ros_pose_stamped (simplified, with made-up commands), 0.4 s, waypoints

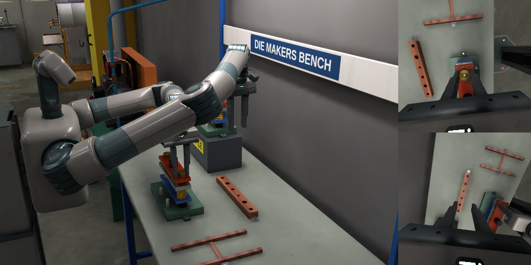R 683 -90 323, 0 0 -100, -99 -12 0, 43. L 461 -85 171, 0 0 -100, -100 -4 0, 33. Base. Camera 90 -1334 832, 31 88 -36, 94 -34 -2
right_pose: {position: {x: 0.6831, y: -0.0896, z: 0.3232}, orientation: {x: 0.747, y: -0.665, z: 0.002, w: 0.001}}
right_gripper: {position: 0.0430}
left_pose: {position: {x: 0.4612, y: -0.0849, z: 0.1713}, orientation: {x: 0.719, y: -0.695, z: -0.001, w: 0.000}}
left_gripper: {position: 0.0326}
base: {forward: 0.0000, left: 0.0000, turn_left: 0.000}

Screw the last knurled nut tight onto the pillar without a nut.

right_pose: {position: {x: 0.6829, y: -0.0897, z: 0.3232}, orientation: {x: 0.747, y: -0.665, z: 0.002, w: 0.002}}
left_pose: {position: {x: 0.4612, y: -0.0851, z: 0.1735}, orientation: {x: 0.716, y: -0.698, z: -0.001, w: 0.000}}
left_gripper: {position: 0.0436}
base: {forward: 0.0000, left: 0.0001, turn_left: 0.000}
